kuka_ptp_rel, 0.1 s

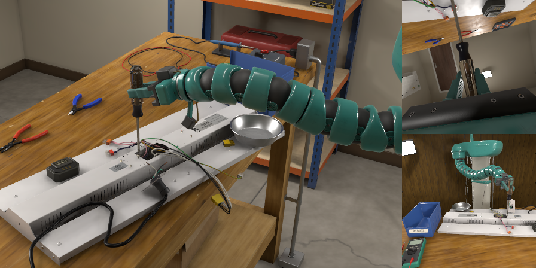R joints -65 25 -1 9 -30 -15 29, 570 595 232, 68 66 -32, -69 72 0, 25. Torso joints 702. Camera -633 849 808, 82 -28 -49, -31 -95 3

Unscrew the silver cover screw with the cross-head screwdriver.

PTP_REL {A1 -3.60, A2 0.51, A3 1.42, A4 -1.49, A5 -8.71, A6 0.03, A7 11.14}
GRIP(0.4)
SET_torso({t1 4.5})
